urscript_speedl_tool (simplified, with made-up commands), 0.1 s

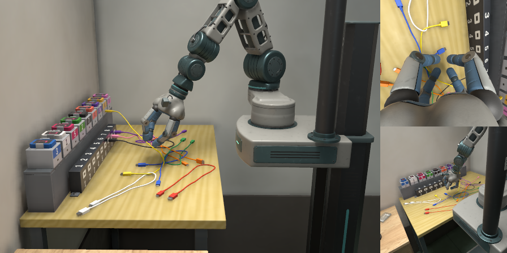R -122 391 1242, -48 87 -11, -47 -15 87, 28, tips 0 -24 158, 24 0 158, 0 24 158, -23 0 158. Base. Camera 479, 0 27 96, 100 0 0

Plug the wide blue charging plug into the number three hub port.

speedl(in_tool([-0.009, 0.002, 0.014, -0.03, -0.10, 0.11]), a=5)
rq_move(210)
set_thumb([0.000, 0.000, 0.000])
set_index([0.000, 0.000, 0.000])
set_middle([0.000, 0.000, 0.000])
set_ring([0.000, 0.000, 0.000])
set_base([0.000, 0.000, 0.00])
